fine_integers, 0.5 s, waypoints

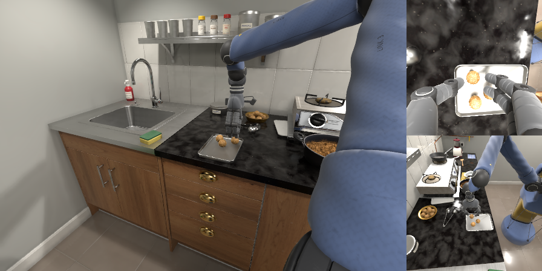R 577 -701 70, -11 6 -99, -36 93 10, 42, tips 0 -33 177, 15 32 178, -15 32 178. Base. Head -43 26. Camera 120 -69 422, 66 -61 -44, -68 -73 0
57717,-70079,6979,5659,-29924,-1273,4219,0,-3291,17685,1517,3190,17780,-1517,3168,17804,0,0,0,-7512,4486

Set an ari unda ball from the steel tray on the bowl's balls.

57603,-70310,3554,5662,-29913,-1301,1377,0,-2081,17683,1517,2395,17777,-1517,2180,17803,5,6,0,-7494,4512
